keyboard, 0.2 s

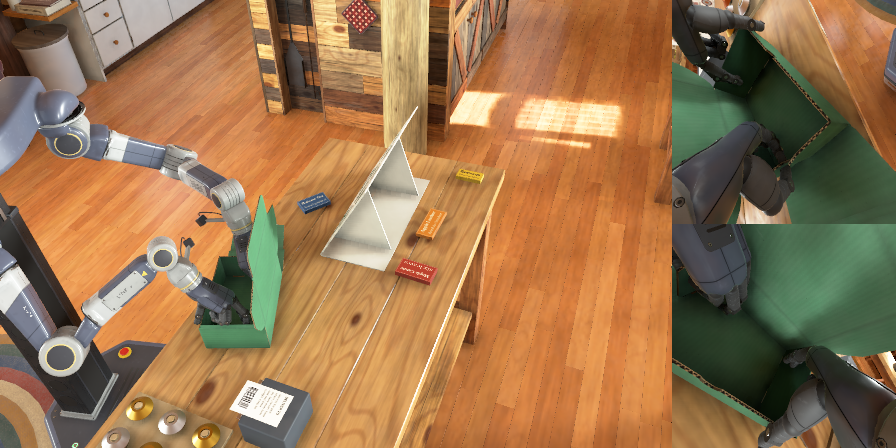R -375 1106 920, -11 98 -16, 99 10 -7, 96, tips 15 -12 123, 23 106 124, 7 106 125, -9 40 66, -22 39 60. L -301 1137 1126, 31 90 31, -3 -31 95, 24, tips 19 -37 107, 19 -52 106, 8 -100 125, -12 -107 121, -28 -100 104. Base. Camera 1169, -6 66 75, 100 9 0

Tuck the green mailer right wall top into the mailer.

R> a1 s4 middle 0 1 0 L> x15
